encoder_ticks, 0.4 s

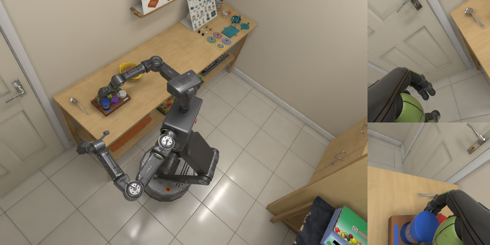R joints 93 24 -94 86 73 -55 34, 569 -3 101, 0 -1 -100, 81 58 0, 51, tips 12 13 124, 24 78 125, 7 79 125, -10 43 56, -22 42 51. L joints 100 86 -88 114 81 -67 25, 447 391 164, -1 0 -100, -100 9 1, 26, tips 15 -26 125, 24 -67 126, 6 -67 126, -10 -40 66, -21 -39 60. Torso joints 340. Base. Camera -75 859 1551, 5 -55 -83, -92 -34 18
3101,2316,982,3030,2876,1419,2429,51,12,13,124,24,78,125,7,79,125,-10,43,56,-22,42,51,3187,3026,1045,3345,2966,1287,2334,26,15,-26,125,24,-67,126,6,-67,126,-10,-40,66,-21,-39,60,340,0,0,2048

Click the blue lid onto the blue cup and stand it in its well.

3101,2318,982,3031,2876,1419,2428,36,16,46,116,22,62,122,6,63,121,-10,43,55,-21,42,51,3187,3026,1045,3345,2966,1287,2335,26,15,-26,124,24,-68,126,6,-68,126,-10,-40,66,-21,-39,60,340,0,0,2048
